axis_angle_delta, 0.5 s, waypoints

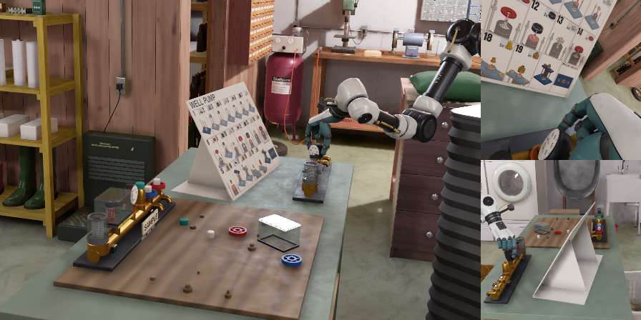R 466 -403 991, -1 -3 -100, -7 -100 3, 29, tips 16 17 124, 16 78 126, 7 45 62, -10 42 56, -22 42 51. Base. Camera 1891 808 1482, -65 -71 -28, -75 66 4

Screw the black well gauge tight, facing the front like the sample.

position: 0.0 0.0 -0.2; rotation: 0.01 0.02 1.00 48.0; gripper: 3.5; thumb: -0.1 -0.5 0.0; index: -0.1 0.3 0.0; middle: 0.0 -0.1 1.0; ring: 0.0 -0.1 0.8; little: 0.0 -0.1 0.6
